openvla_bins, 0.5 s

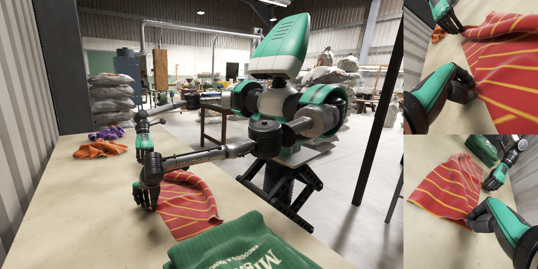R -241 129 914, -2 96 29, 39 28 -88, 0, tips 15 45 124, 22 53 126, 3 49 125, -13 47 121, -28 49 109. L -171 242 684, -2 95 30, 48 28 -83, 15, tips 15 -29 125, 21 -60 126, 4 -59 126, -13 -60 122, -28 -62 109. Base. Camera 1268, 1 -96 -29

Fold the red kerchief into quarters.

128 128 128 128 128 128 0 128 128 128 128 128 128 128 128 128 128 128 128 128 128 128 128 128 128 128 128 128 0 128 122 127 128 136 127 128 135 127 128 134 128 128 135 128 128 128 128
